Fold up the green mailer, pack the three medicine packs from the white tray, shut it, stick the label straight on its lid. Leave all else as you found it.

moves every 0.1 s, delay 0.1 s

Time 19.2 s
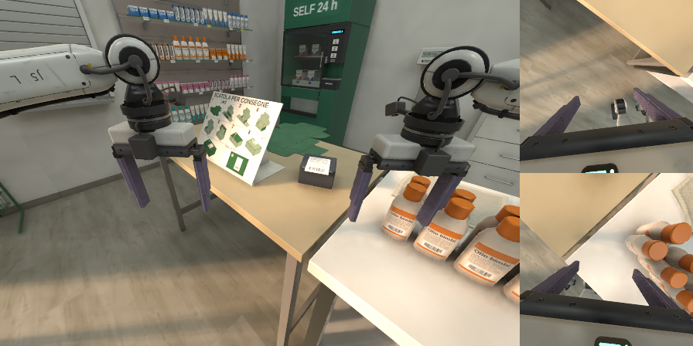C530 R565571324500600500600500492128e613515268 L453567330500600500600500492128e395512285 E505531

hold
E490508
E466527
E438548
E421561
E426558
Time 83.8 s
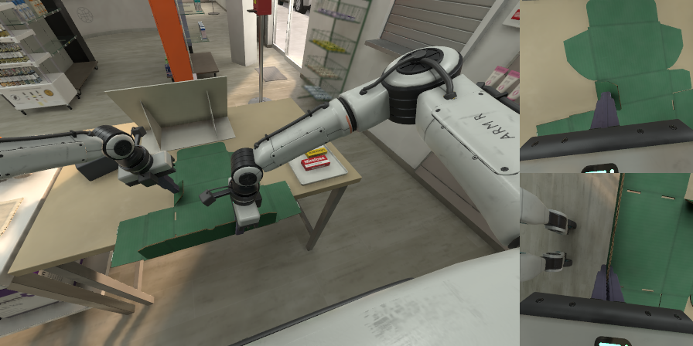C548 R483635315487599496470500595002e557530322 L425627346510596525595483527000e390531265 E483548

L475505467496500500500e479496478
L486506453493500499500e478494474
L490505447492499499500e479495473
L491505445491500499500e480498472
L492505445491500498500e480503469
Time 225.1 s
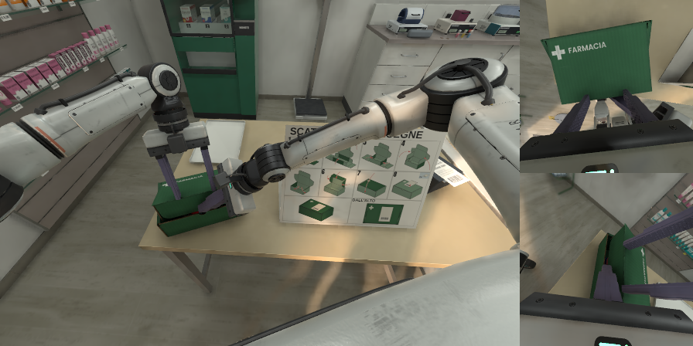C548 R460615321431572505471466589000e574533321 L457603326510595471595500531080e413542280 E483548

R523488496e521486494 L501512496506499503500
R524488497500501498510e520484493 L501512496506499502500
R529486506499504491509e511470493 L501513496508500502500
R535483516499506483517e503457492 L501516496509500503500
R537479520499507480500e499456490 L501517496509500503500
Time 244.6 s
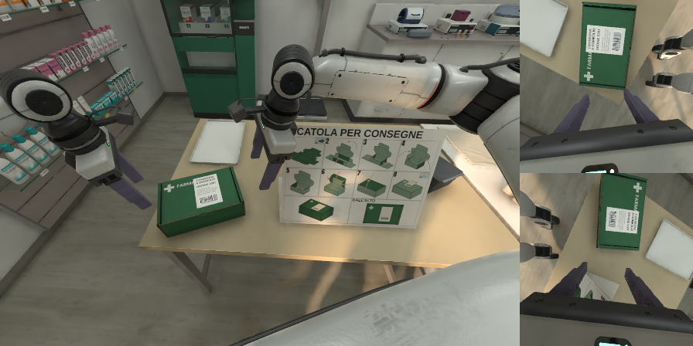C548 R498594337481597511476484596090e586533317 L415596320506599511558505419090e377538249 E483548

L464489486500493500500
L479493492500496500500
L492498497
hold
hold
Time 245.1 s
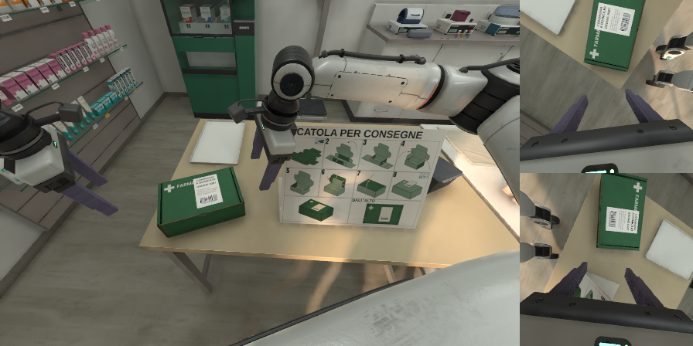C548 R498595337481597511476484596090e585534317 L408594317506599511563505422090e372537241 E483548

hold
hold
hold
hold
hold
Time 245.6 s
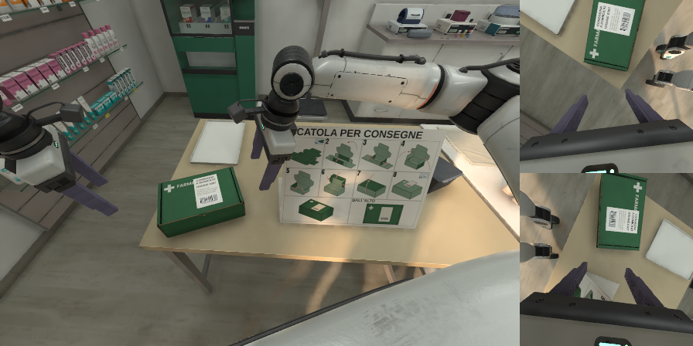C548 R498595337481597511476484596090e585534317 L408594317506599511562505422090e373537241 E483548

hold
hold
hold
hold
hold
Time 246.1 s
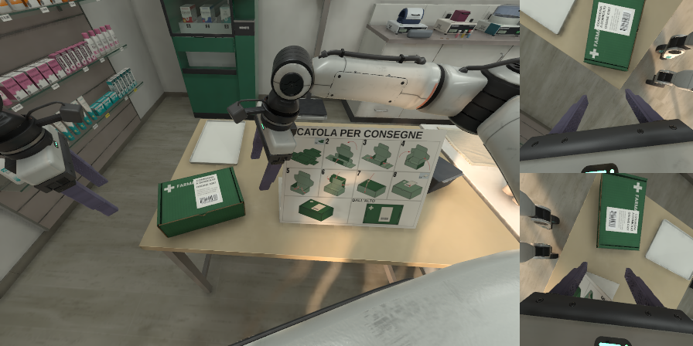C548 R498595337481597511476484596090e585534317 L408594317506599511562505422090e373537241 E483548

done
